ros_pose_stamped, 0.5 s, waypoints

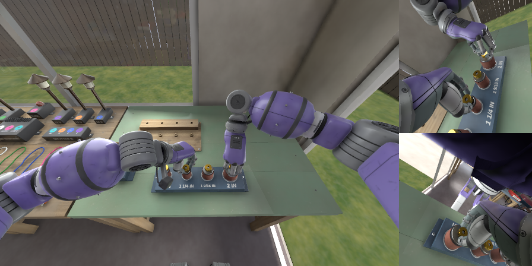R 380 -117 98, 1 2 -100, -99 14 -1, 20, tips 16 29 124, 24 65 125, 6 64 125, -10 41 66. L 376 48 97, -1 0 -100, -74 67 1, 18, tips 15 -30 123, 23 -63 125, 6 -64 125, -10 -40 65. Base. Head 0 48. Camera 151 0 527, 67 0 -74, 0 -100 0
right_pose: {position: {x: 0.3796, y: -0.1174, z: 0.0979}, orientation: {x: -0.656, y: 0.755, z: 0.004, w: 0.008}}
right_gripper: {position: 0.0203}
right_thumb: {thumb_x: 0.0156, thumb_y: 0.0287, thumb_z: 0.1244}
right_index: {index_x: 0.0239, index_y: 0.0646, index_z: 0.1252}
right_middle: {middle_x: 0.0063, middle_y: 0.0636, middle_z: 0.1248}
right_ring: {ring_x: -0.0097, ring_y: 0.0406, ring_z: 0.0659}
left_pose: {position: {x: 0.3760, y: 0.0484, z: 0.0969}, orientation: {x: 0.405, y: -0.914, z: -0.002, w: 0.005}}
left_gripper: {position: 0.0184}
left_thumb: {thumb_x: 0.0151, thumb_y: -0.0302, thumb_z: 0.1232}
left_index: {index_x: 0.0234, index_y: -0.0635, index_z: 0.1247}
left_middle: {middle_x: 0.0062, middle_y: -0.0637, middle_z: 0.1249}
left_ring: {ring_x: -0.0100, ring_y: -0.0399, ring_z: 0.0646}
base: {forward: 0.0000, left: 0.0000, turn_left: 0.000}
head: {pan: -0.001, tilt: 0.837}

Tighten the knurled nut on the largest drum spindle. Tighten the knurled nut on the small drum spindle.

right_pose: {position: {x: 0.3788, y: -0.1188, z: 0.0971}, orientation: {x: -0.215, y: 0.977, z: -0.001, w: 0.002}}
right_gripper: {position: 0.0014}
right_thumb: {thumb_x: 0.0175, thumb_y: 0.0510, thumb_z: 0.1171}
right_index: {index_x: 0.0224, index_y: 0.0554, index_z: 0.1225}
right_middle: {middle_x: 0.0054, middle_y: 0.0551, middle_z: 0.1212}
right_ring: {ring_x: -0.0097, ring_y: 0.0406, ring_z: 0.0612}
left_pose: {position: {x: 0.3772, y: 0.0491, z: 0.0975}, orientation: {x: -0.079, y: -0.997, z: -0.005, w: 0.000}}
left_gripper: {position: 0.0019}
left_thumb: {thumb_x: 0.0169, thumb_y: -0.0487, thumb_z: 0.1178}
left_index: {index_x: 0.0224, index_y: -0.0531, index_z: 0.1221}
left_middle: {middle_x: 0.0059, middle_y: -0.0527, middle_z: 0.1210}
left_ring: {ring_x: -0.0100, ring_y: -0.0408, ring_z: 0.0586}
base: {forward: -0.0002, left: 0.0002, turn_left: 0.000}
